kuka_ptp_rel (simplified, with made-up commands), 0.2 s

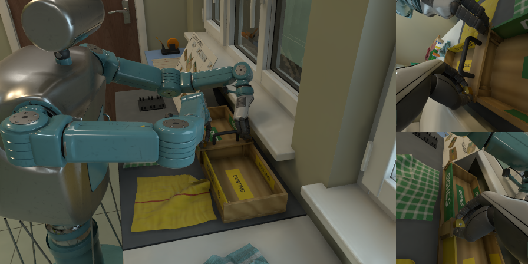R joints 97 1 -99 88 71 -46 24, 462 158 97, 0 0 -100, 34 94 0, 17, tips 11 31 124, 22 61 125, 4 64 125. L joints 70 25 -34 60 83 -91 -98, 626 194 99, 30 -12 -94, 35 94 -1, 17, tips 17 -31 124, 21 -64 125, 4 -62 124. Torso joints 212. Base. Camera 447 -845 735, 0 86 -51, 100 -2 -2

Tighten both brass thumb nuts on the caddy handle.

R: PTP_REL {A1 0.05, A2 0.01, A3 0.06, A4 0.17, A5 -0.66, A6 -0.17, A7 1.27}
R: GRIP(2.6)
R: SET_thumb({thumb_x 1.3, thumb_y 0.1, thumb_z 0.2})
L: PTP_REL {A1 0.11, A2 -0.09, A3 0.03, A4 -0.31, A5 0.17, A6 -0.32, A7 -0.59}
L: GRIP(2.0)
